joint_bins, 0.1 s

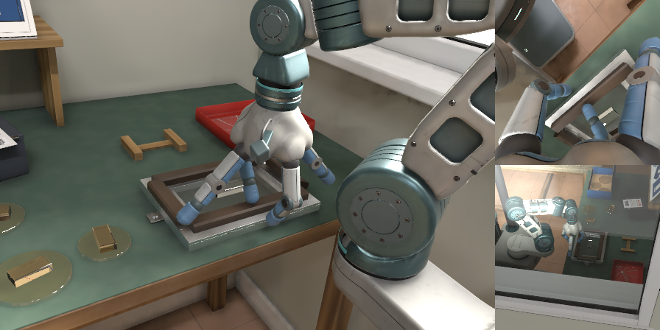R joints -3 -28 -32 143 2 67 24, 380 95 845, 3 1 -100, 99 10 3, 35, tips 0 -28 158, 124 0 138, 0 26 156, -124 0 138. Torso joints 423. Camera -89 386 1203, 77 -43 -47, -44 -89 8

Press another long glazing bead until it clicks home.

127 127 124 127 129 132 129 62 128 128 128 128 128 128 128 128 129 128 128 128 128
